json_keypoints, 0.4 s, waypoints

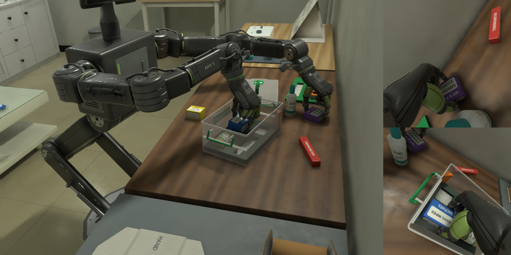R 482 73 836, -28 4 -96, 96 -8 -29, 28, tips 15 17 124, 15 76 125, 6 45 62, -10 43 56, -22 42 51. L 665 275 806, 1 0 -100, -97 25 -1, 35, tips 15 -12 125, 15 -80 125, 6 -44 71, -10 -40 63, -21 -39 57. Base. Camera 928 -879 1396, -49 72 -49, 84 53 -6
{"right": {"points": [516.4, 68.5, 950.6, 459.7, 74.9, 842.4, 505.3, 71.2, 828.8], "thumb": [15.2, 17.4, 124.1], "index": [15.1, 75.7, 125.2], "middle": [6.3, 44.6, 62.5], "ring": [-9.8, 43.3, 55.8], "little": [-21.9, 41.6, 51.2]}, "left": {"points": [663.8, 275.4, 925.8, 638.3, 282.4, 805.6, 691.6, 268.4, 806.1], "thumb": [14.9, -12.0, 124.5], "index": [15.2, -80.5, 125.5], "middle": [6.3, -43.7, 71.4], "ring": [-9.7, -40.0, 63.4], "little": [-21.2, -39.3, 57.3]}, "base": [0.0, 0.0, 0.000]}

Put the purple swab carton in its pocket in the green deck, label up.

{"right": {"points": [515.3, 69.1, 940.7, 465.7, 74.9, 830.3, 496.8, 72.4, 821.0], "thumb": [16.0, 27.5, 123.3], "index": [16.1, 64.9, 123.5], "middle": [6.4, 44.7, 62.5], "ring": [-9.9, 43.6, 55.6], "little": [-21.6, 41.6, 51.2]}, "left": {"points": [663.5, 275.3, 926.2, 645.7, 280.3, 806.0, 683.9, 270.4, 806.4], "thumb": [15.9, -22.4, 123.5], "index": [16.2, -70.6, 124.5], "middle": [6.3, -43.7, 66.8], "ring": [-9.7, -40.0, 59.1], "little": [-20.7, -40.0, 54.6]}}
